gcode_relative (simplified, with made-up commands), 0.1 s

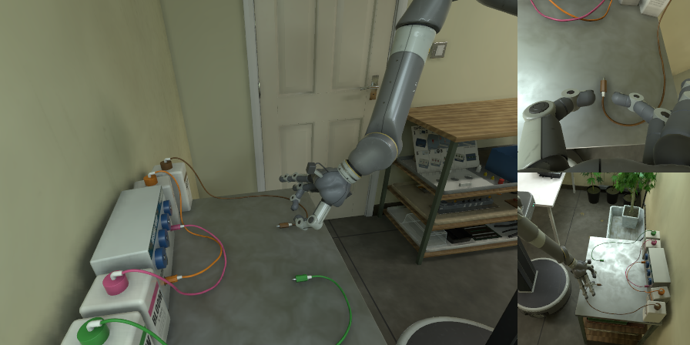R 573 -316 49, 69 -21 -69, -12 -98 17, 25, tips 0 -25 158, 30 125 157, 0 23 160, -30 125 157. Camera 769 263 509, -15 -87 -47, -98 21 -6

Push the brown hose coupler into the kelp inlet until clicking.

G91 G1 X4.0 Y-2.4 Z-5.5 A0.0 B0.0 C0.0 S25.6
